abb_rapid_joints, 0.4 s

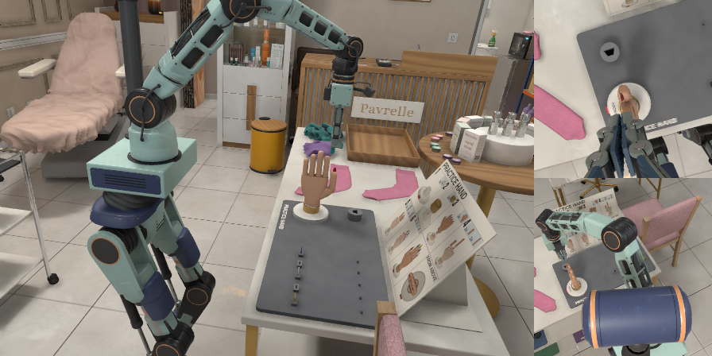R joints 2 35 35 85 -22 66 38, 536 199 280, 0 0 -100, -2 -100 0, 1. Torso joints 402. Base. Camera 497 -1003 693, -13 90 -42, 99 16 5
MoveAbsJ [2.1,35.5,35.1,85.5,-21.5,65.9,37.7], vmax, fine, tool0;
g_MoveTo 0.6;
Set_torso [402.4];
Set_base [0.0,0.0,0.0];

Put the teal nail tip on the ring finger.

MoveAbsJ [2.4,34.7,35.1,87.1,-21.3,65.0,37.9], vmax, fine, tool0;
g_MoveTo 0.0;
Set_base [-0.2,0.2,0.0];
